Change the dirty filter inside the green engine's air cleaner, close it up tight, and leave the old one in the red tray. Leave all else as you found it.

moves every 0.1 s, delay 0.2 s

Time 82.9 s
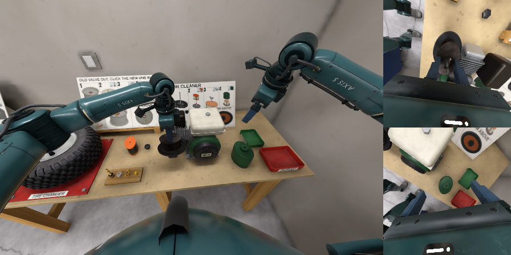C542 R552566350491594533555477580110e613541290 L476594341500600500517500599042e413548302 E495542

L500499501500563501500
L500500500500562500500
L500500499500562500500
L500500500500561501500
L500500500500562501500
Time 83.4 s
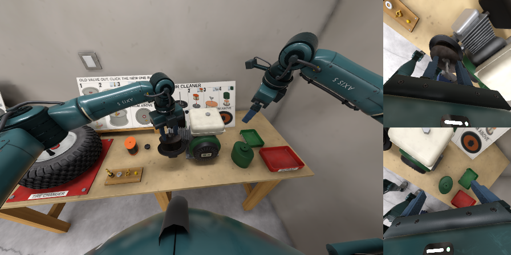C542 R552566350491594533555477580110e613541290 L476594341500600500593500538042e412546302 E495542

L500500500500562501500
L499500500500561500500
L500500500500562500500
L500500500500563501500
L501500500500562501500
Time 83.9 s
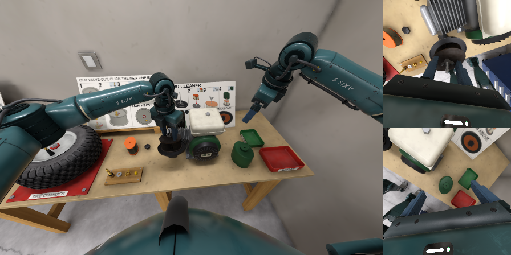C542 R552566350491594533555477580110e613541290 L475594341500600500566500424042e412544302 E495542

L500500500499561501500
L500500500499561501500
L500500500500562501500
L500500500500562500500
L499500500500561500500
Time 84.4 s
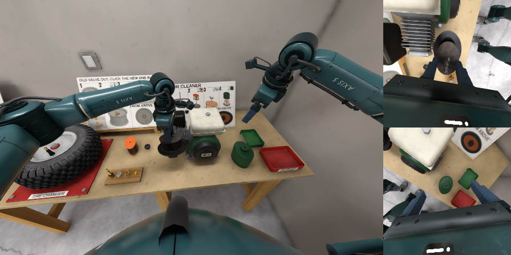C542 R552566350491594533555477580110e613541290 L476594341500600500461500408042e412543302 E495542

L500500501500562501500
L500500500500562501500
L501500500499561501500
L500500500499562501500
L500500500500562501500
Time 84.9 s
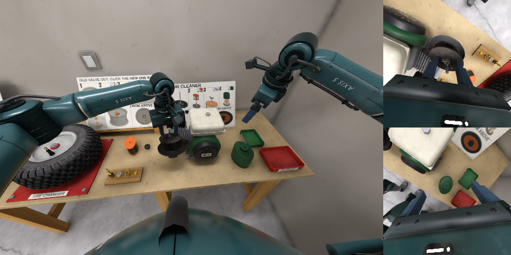C542 R552566350491594533555477580110e613541290 L475594341500600500401500485042e412542302 E495542

L500500500500562500500
L500500500500557500500
L500500500500537501500
L500500500500514501500
hold
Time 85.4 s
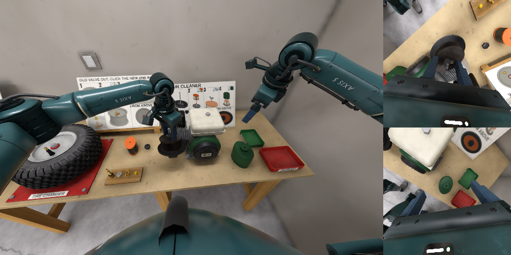C542 R552566350491594533555477580110e613541290 L475594341500600500433500574042e412541302 E495542

hold
L500500500500500500460
L500500500500500500460
L500500500500500500460
L500500500500500500468
hold
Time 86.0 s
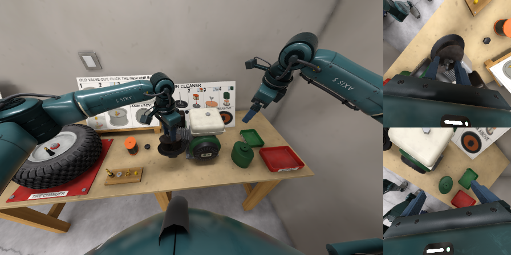C542 R552566350491594533555477580110e613541290 L476594341500600500434500575025e412541302 E495542

hold
L499500500500496500500
L499500500500477500500
L499500500500456499500
L500500500500445499500
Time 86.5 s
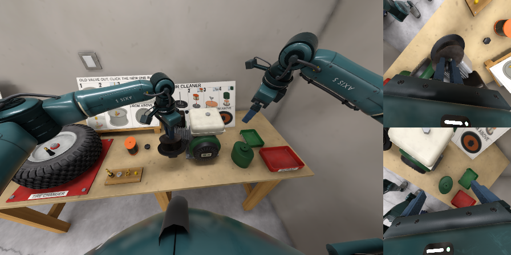C542 R552566350491594533555477580110e613541290 L475594341500600500425500566013e412541302 E495542

L500500500500443499500
L500500500500444499500
L500500500500443499500
L500500500501443499500
L500500500501443499500
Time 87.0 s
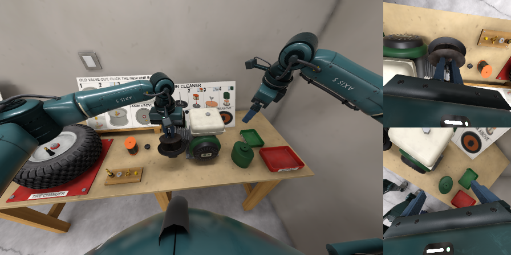C542 R552566350491594533555477580110e613541290 L475594341500600500404500472013e412542302 E495542

L500500500500444499500
L500500500500444499500
L500500500500444499500
L500500500500443499500
L500500500501443499500
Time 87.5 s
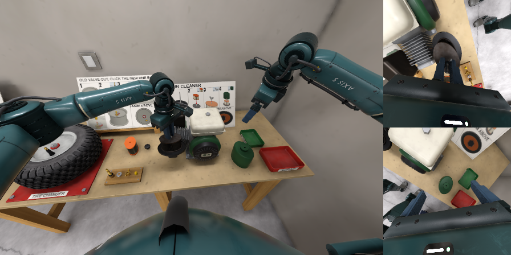C542 R552566350491594533555477580110e613541290 L475594341500600500465500406013e412543302 E495542

L500500500501443500500
L501500500500443499500
L501500501500444499500
L500500501500443500500
L500500500501444500500
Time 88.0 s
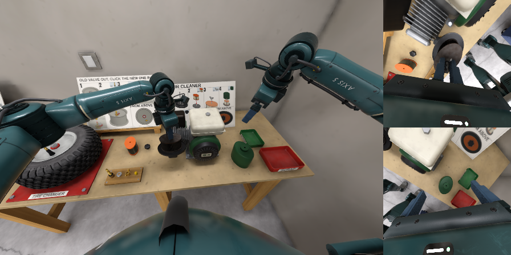C542 R552566350491594533555477580110e613541290 L475594341500600500570500429013e412544302 E495542

L500500500501444500500e500500500
L500500501500448499500
L500498501500466499500
L500496501500486500500
hold
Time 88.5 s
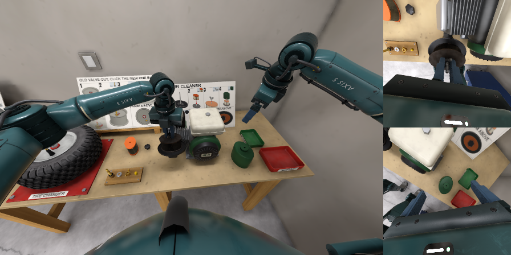C542 R552566350491594533555477580110e613542290 L475594341500600499600500507013e412545302 E495542

L500498500
hold
hold
R500500500500500500475 L500488500
L500475500
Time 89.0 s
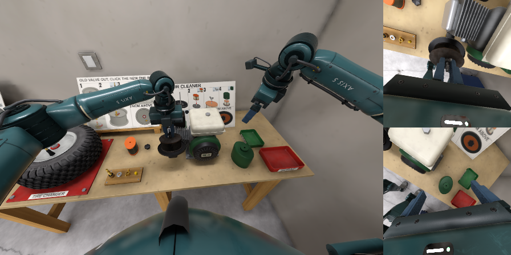C542 R552566350491594533555477580110e613542290 L475593341500600500599500513013e412545302 E495542

L500464500
R498500500 L496464501
R484502499499496501500 L483479503500502500500
R468505497497491502500 L469501506500503500500
R454507495496487502500 L462521508500503500500
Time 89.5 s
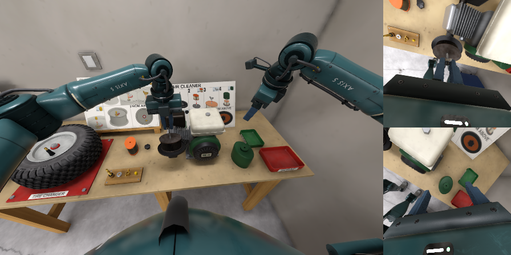C542 R549567350489594532554478581085e612542292 L472578342500600500599500512013e411538302 E495542

R446509494496485502500 L461531508500503500500
R444509494496484503500 L464537507500503500500
R444509494495484503500 L467538507500503500500
R444509494495484503500 L470541506500503501500
R443509494496484504500 L471543506500503501500
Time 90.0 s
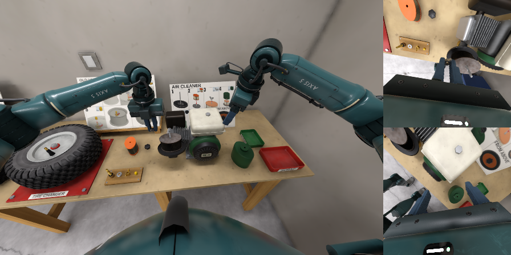C542 R526570347479595522534486593085e598544304 L455592345500600500600500507013e399545295 E495542

R444508493496484504500 L473544505500504500500
R445508493496484503500 L474544505501504500500
R445508493496484503500 L474545505501503500500
R447508494496485503500 L476544505500503500500
R455507494496487503500 L481543504
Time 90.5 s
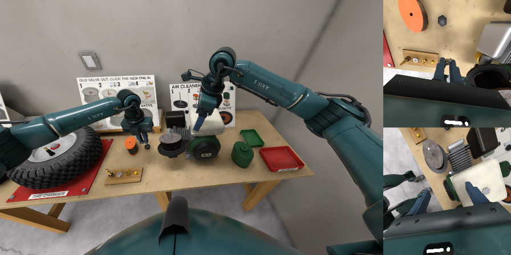C542 R496575344470595506505495600085e576547314 L441615348500600500600500500013e394555290 E495542

R465505495497491502500 L487540502
R481503497499495502500 L494534501501501501500
L498526500
L501513500
R501499501500500500500 L501504500
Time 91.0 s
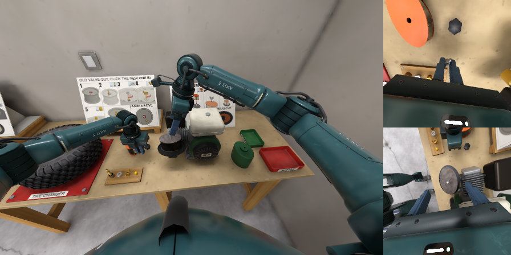C542 R478578341467594496488500599085e563548317 L434636349500600500600500497013e395562288 E495542

hold
hold
R500500500
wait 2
R493511500 L500508500
R487522500 L500515500500500499500
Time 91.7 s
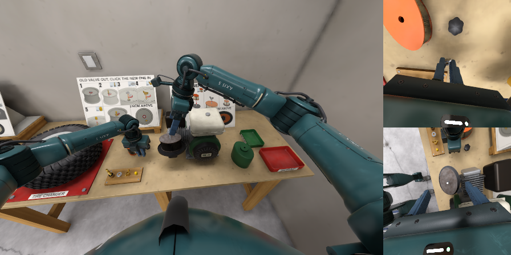C542 R478577341466594496488500599085e563548317 L434638349500600500600500497013e395563288 E495542

R485530500 L500518500
R487531500 L500515501
R492532499 L500512500
R497530499 L500509500
R500528500 L500506500
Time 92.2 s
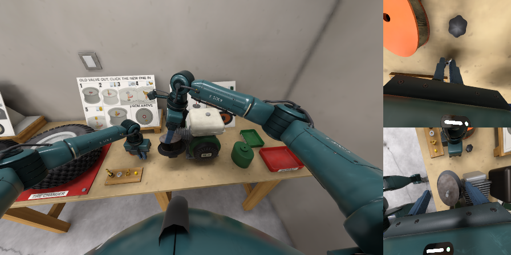C542 R472594341466594496488500599085e558555316 L434646349500600500600500497013e398566288 E495542

R501523501
R501514501
hold
hold
hold
